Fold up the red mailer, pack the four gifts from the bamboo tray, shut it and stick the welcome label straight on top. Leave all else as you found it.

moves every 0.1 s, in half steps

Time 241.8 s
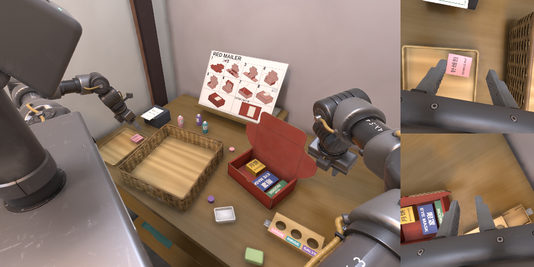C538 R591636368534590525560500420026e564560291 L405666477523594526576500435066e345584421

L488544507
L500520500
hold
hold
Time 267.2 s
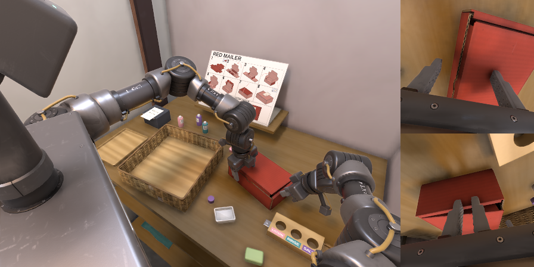C538 R566674375469586542420500441015e564597292 L534674400517598513578478558081e477577419

L502524502
L502512502
L502508502498500502500
hold
hold
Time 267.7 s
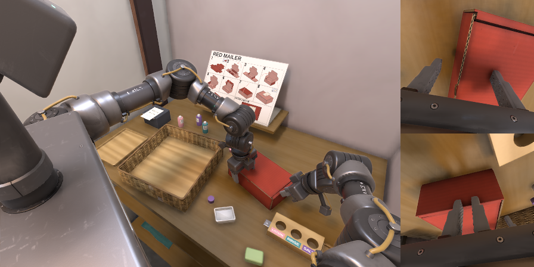C538 R566674375470586542420500441015e564597292 L534676400517598513578478558081e477578419

R505498492496500498520 L502482502498500502460
R511474485498496496500 L500454504498500502460e496460502
R517446489505482486500 L489420519502498498460e479434515
R515434491512464473500 L470406536506498494460
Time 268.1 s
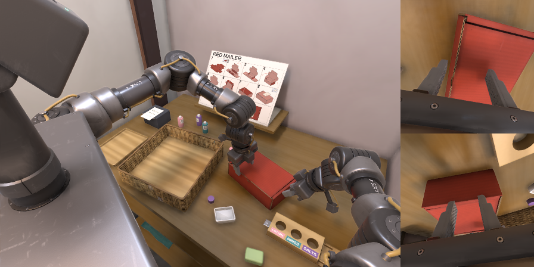C538 R569668374471587541425506435035e566594289 L533665402518597514578478558056e475572420

R508450501518448463500 L444418568511498487473
R503474514519438459500 L424440597515496485500
R502490526519434457500 L416458614517496483500e383472572
R502492528521434456500 L411464612517496481500e370478567
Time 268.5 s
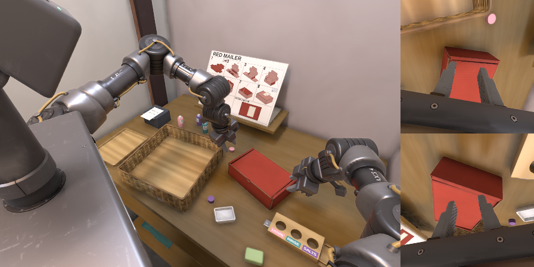C538 R569662376478588542457530414035e567586289 L520654418526594523574465557036e457562433

R504492524523434456500 L405470605517496481500e358488562
R501490518523434456500 L398476595517496481500e353504552
R501488520523434456500 L392484590517496481500e343516543
R500490522521434456500e498472504 L386496588517496481500
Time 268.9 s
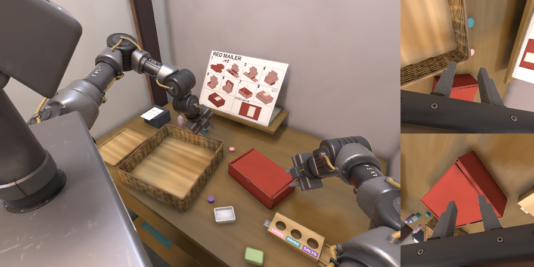C538 R570660381485587547518550415035e567582289 L497649441540585535566447554036e427562444

R500490526521434456500 L383502584517496483500
R500490526523434456500 L381506582517496483500
R500490522523434456500 L379506576517496481500
R501488520523434456500 L379504576517496481500
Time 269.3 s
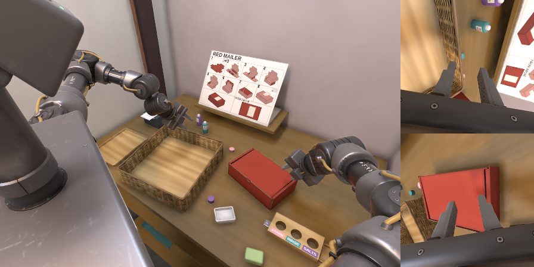C538 R570659385487584553562549438035e567577290 L477650455547576544558435549036e388573444

R500486522523436456500 L379504576517496481500
R500490522523436456500 L379510578517496481500
R500492522521434456500 L379518576517496481500
R500490522521434456500 L379522574519496481500
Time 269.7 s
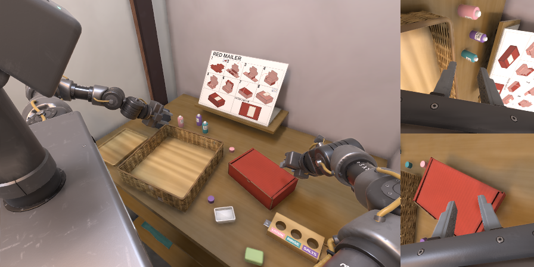C538 R570656391486578560595527487035e566575291 L449652473556562555546422542036e354583429

R500488522521438460500 L381528570519498481500e426504437
R499490520520446465500 L380534568519498481500e460488465
R499494514514456471500e497504508 L380540568519496481500e492476497
R499498510511468479500 L384544566519496481500e526480526
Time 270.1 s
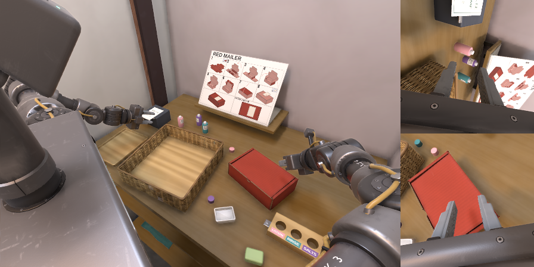C538 R569654394482575564598506521035e565574294 L428659485561549562536413534036e344581421

R500500506505484490500 L392544562517496483500e549500545
L402538555517496483500e564522552
R500498500500500500500 L425528541513496485500
L446520530509498489500
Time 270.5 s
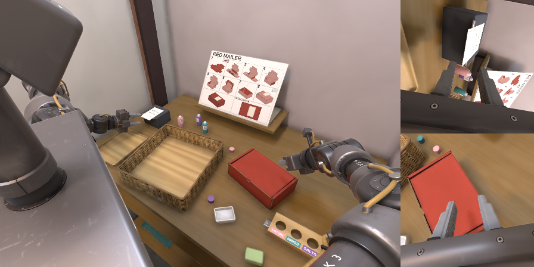C538 R569654395481574564596500528035e565575294 L406667496565535568525406525036e354584429

L475508516506498494500
L492502505
hold
hold
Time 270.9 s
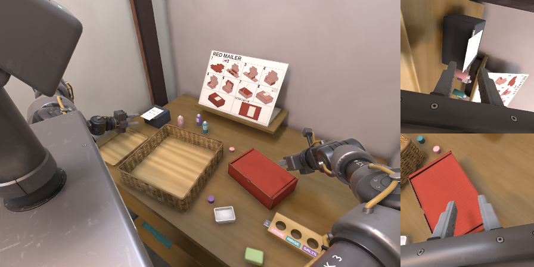C538 R569654395481574564596500528035e565574294 L404668498565533569523405523036e358587431

hold
L515508517500500500496
L528516530e523524510
L537520538e525528510
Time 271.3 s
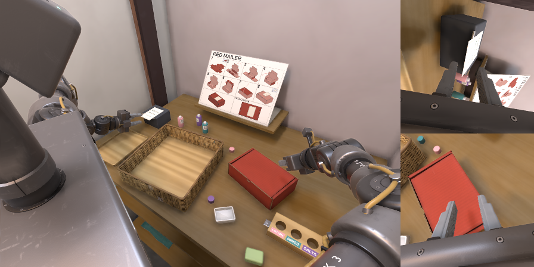C538 R569654395481574564596500528035e565575294 L408670502565533569523405523032e361590433

L530516534e517526507
R500500500 L524508530
L518502523
L511498513
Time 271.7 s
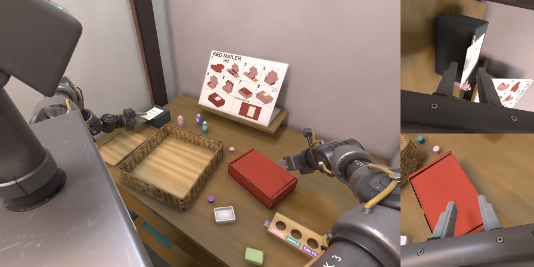C538 R569654395481574564596500528035e565575294 L412672507565533569523405523032e364593434

hold
hold
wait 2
L500498500500500500468
hold
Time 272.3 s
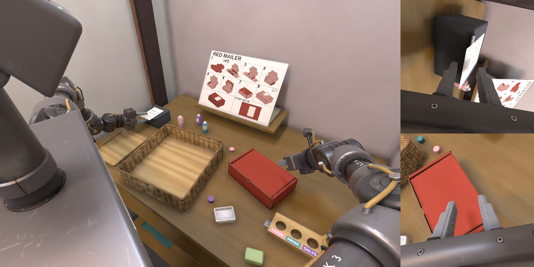C538 R569654395481574564596500528035e565575294 L413672508565533569523406523028e364593434

hold
hold
hold
L498508498
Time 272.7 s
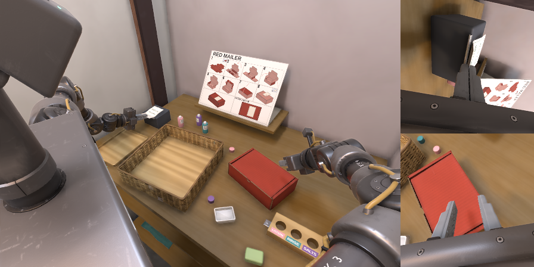C538 R569654394481574564596500528035e565575294 L413671508565532569522405523000e364593434

hold
hold
hold
hold
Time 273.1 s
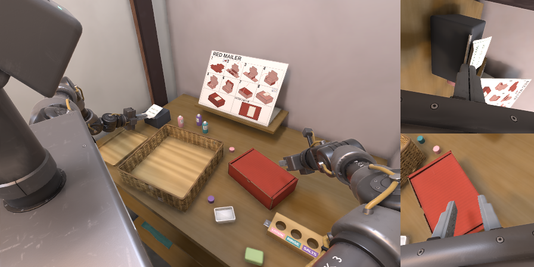C538 R569654394481574564596500528035e565575294 L413671508565531569522405522000e364594434

L500500498
L500486500
L502468504
L507452510
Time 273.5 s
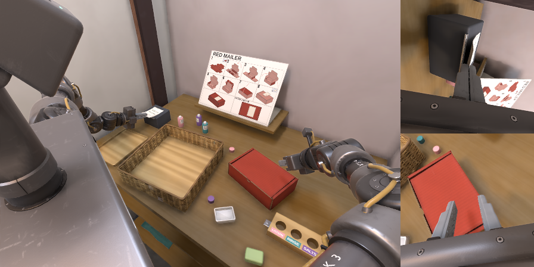C538 R569654395481574564596500528035e565575294 L413669508565532569523405523000e362590433

L509446509
L509440509
L504438506
L500438500
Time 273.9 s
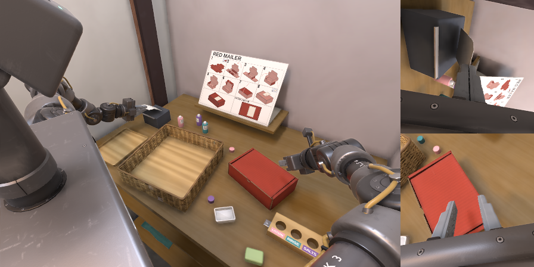C538 R569654395481574564596500528035e565575294 L415656510565533569523405523000e355582430

L498452494
hold
L500494498
hold
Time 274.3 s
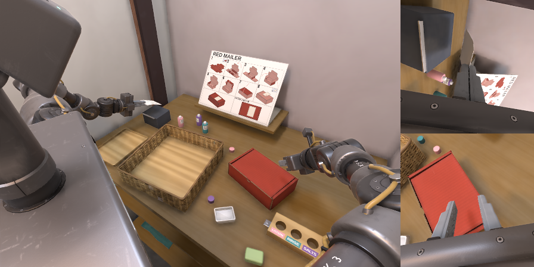C538 R569654394481574564596500528035e565575294 L414650509565533569523406523000e352579427

hold
hold
hold
R498500500500500500464 L519496483498502502500
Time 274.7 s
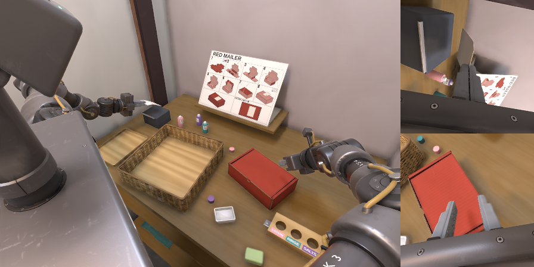C538 R569654395481574564596500528035e565575294 L414650510565533569523406523000e352579427

R498502502 L540492465494502504500
R498504504 L566484443491504509500
R498504504 L581478428489504513500
L598476415487506513500
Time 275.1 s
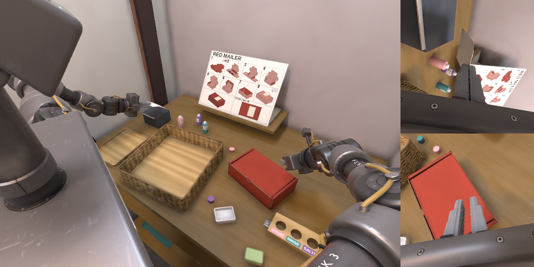C538 R569654396481575564596501528004e564575295 L426648500564540565528408528000e349575425

R498502502 L602476411487506513500e496494496
R498504504 L608478408487506513500e506508506
R497506508 L608480410489506513500
R497504508 L608486410491508509500
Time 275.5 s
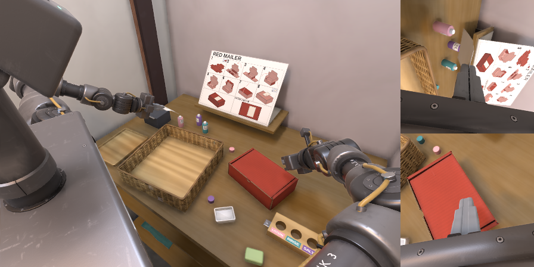C538 R568655396481574564596500528000e563576296 L447643482563551559537414534000e350575426

R496504506 L608490410492508507500
R496504506 L610494408494508504500
R494506506 L610494410496508504500
R495506508 L612496410498508502500
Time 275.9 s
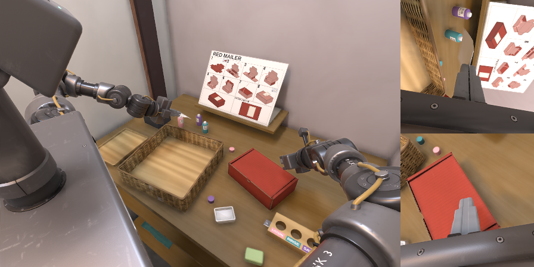C538 R567656398481574564596500528000e563577297 L469642463564555554543417535000e362582434

R495506508 L610498410498508502500
R497506508 L612498408498508502500e634536551
R497506508 L612498410498508502500e655524546
R497506508 L612498410500508502500e677514538
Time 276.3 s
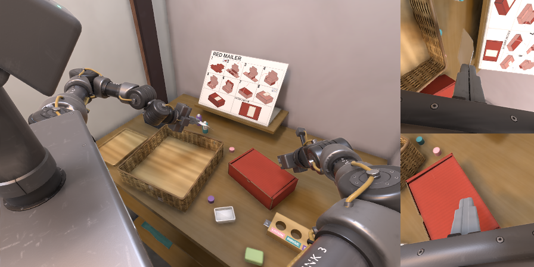C538 R566657400481575564596501528000e561578299 L491641445566556550545417534000e388589444

R494506506 L610502410500508502500e692504521
R494506506 L608502410500506500500e705492504
R495506508 L610504408500506500500e715470479
R496506506 L608508408500506500500e710440458
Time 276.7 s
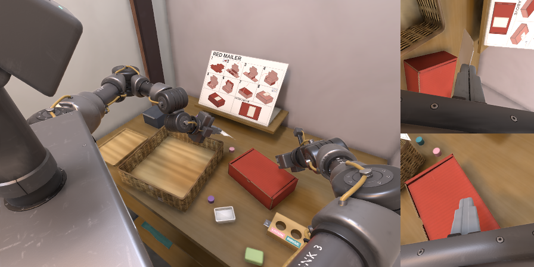C538 R565659401481575564596501528000e560580301 L513641427569556546547417531000e428588445

R496504506 L608510410502504498500e704420432
R496504506 L606510411502504498500e689416413
R494504506 L604510411502504498500e665434398
R494504504 L600518413502504496500e634480405
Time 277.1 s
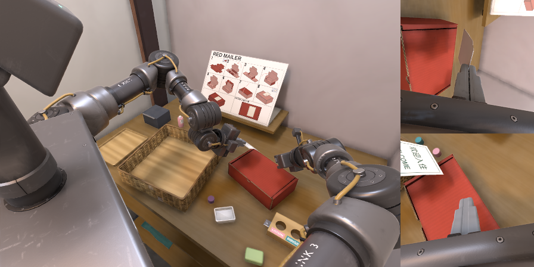C538 R565660403481574564596501528000e559581302 L535643409571554544547416528000e465573429

R496502506 L589528418504504494500e601524417
R496502506 L558550440505504488500e560556446
R496504506 L524566464509504483500e528574470
R496504506 L499574486509502485500
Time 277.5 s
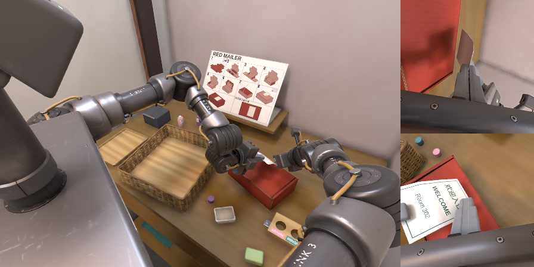C538 R564660404481574564596501528000e558582303 L548652396576547545541412523000e480581416

L489566493507502487500
R496502504 L487552493
R498502502 L487540489
R498502502 L489536489500500500500
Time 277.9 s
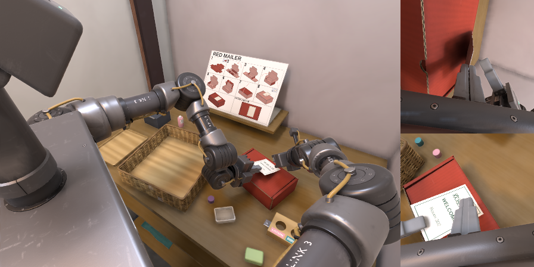C538 R564661405481574564596500528000e558582304 L546663395579541546536409520000e482588413

R496502502500502500500 L489532493
R496502502 L492520497
hold
hold
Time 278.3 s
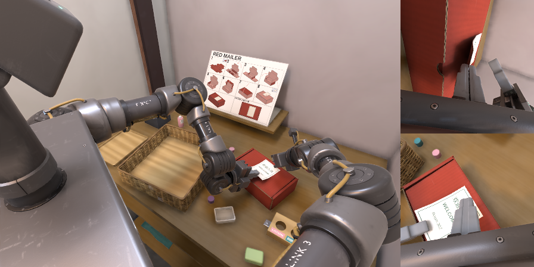C538 R563661405481574564596501528000e557583304 L545668394579541546535409520000e483590411

hold
hold
R495514510 L500500500
R487530519500498500500
R483540521
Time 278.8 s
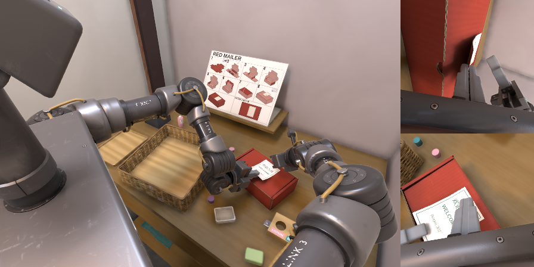C538 R562664407481574564596501528000e555585306 L545668394579541546536409520000e483590411

R487536519
R493528511
R496520504
R500516500
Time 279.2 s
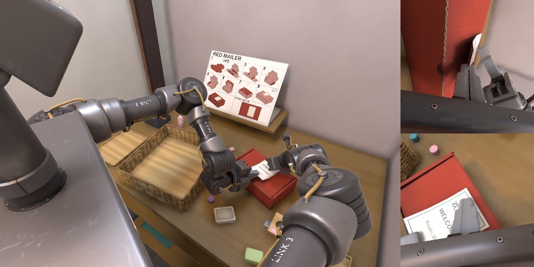C538 R560670409481575564596501529000e552591310 L545668394579541546536409520000e483590411

R500516498
hold
hold
hold
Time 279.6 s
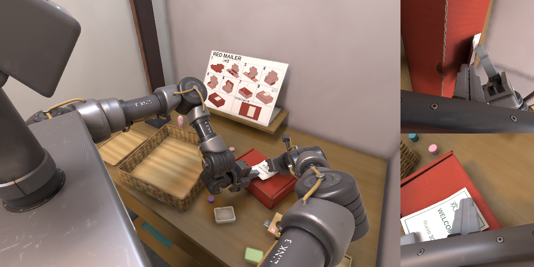C538 R560671409481574564596500528000e551592310 L545668394579541546535409520000e483590411

L500502500500500500513
hold
L500500500
hold
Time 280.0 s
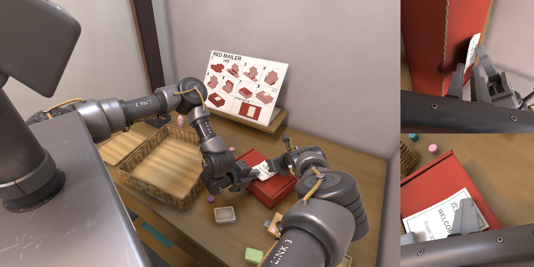C538 R560671409481574564596500528000e551592310 L545668394579540546535409520012e483590411

hold
hold
L490500495
L469498484
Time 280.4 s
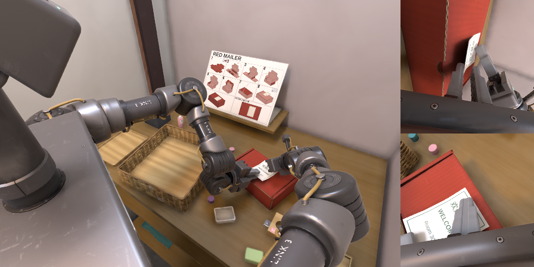C538 R560671409481574564596500528000e551592310 L544668393579541546535409520013e482592412

L454502479
L450510479
L467518486e474552506
L492526497e517500485
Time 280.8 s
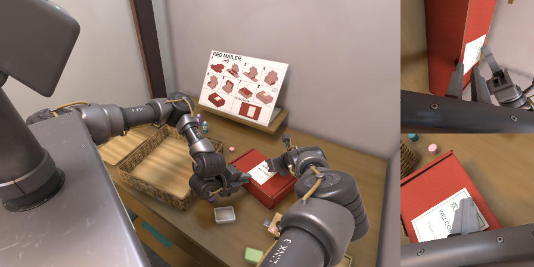C538 R560671409481574564596500528000e552592310 L535669390579541546535409520013e472607418

L508524503e538476475
L508514505e525482484
R494508494 Le508496497
R483510487
